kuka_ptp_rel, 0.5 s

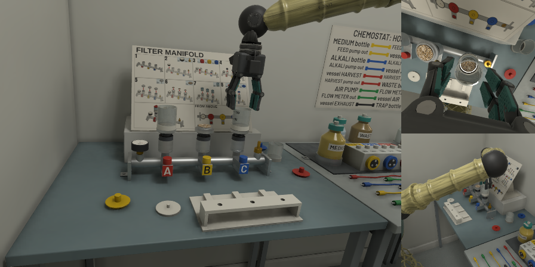R joints 136 51 39 106 114 72 -113, 714 -351 230, 0 0 -100, -48 -88 -1, 64. Torso joints 616. Camera 227 265 362, 70 -65 -29, -66 -75 8

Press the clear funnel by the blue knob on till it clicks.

PTP_REL {A1 0.65, A2 0.07, A3 0.28, A4 -0.12, A5 0.46, A6 0.73, A7 -0.16}
GRIP(24.1)
